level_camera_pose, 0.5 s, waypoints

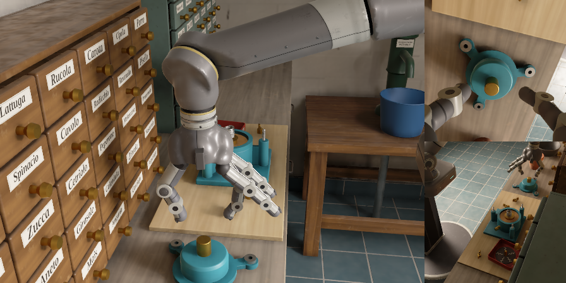R -25 486 728, 3 100 0, 100 -3 1, 67, tips 0 -46 176, 30 124 157, 0 44 178, -30 125 157. Camera 1453, -1 43 90, 100 2 0
R494621432503600500600497501067t500500500i500500500m500500500r500500500

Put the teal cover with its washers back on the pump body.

R493626427503600500600497501066
